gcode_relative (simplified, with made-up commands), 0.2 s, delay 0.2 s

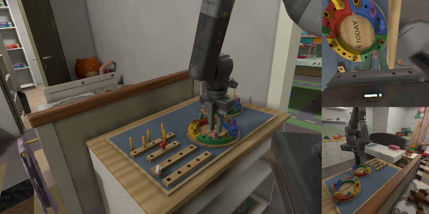R 362 264 78, 0 0 -100, -53 -85 0, 21. Base. Camera -276 232 439, 87 32 -39, 31 -95 -9

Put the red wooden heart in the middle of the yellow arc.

G91 G1 X-18.5 Y37.3 Z0.8 A0.0 B-0.1 C2.5 S20.7
